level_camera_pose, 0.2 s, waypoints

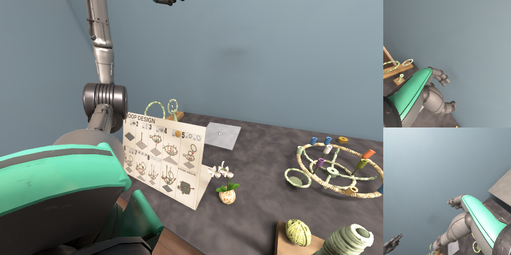R 431 -14 0, -58 -4 81, 81 5 58, 96, tips 15 -12 123, 21 106 124, 4 106 125, -13 107 122, -28 104 102. L 6 -105 524, 92 33 21, 32 -31 -90, 49, tips 15 -15 124, 23 -79 125, 6 -79 126, -10 -40 66, -21 -39 60. Base. Head 48 28. Camera 521, -9 57 81, 99 15 0
R608496250442496581581505558096t500500500i500500500m500500500r500500500l500500500 L501474381592533521532469410049t500500500i500500500m500500500r500500500l500500500 B500500500 E500500

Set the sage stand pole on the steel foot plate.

L500475394586547521537472411050
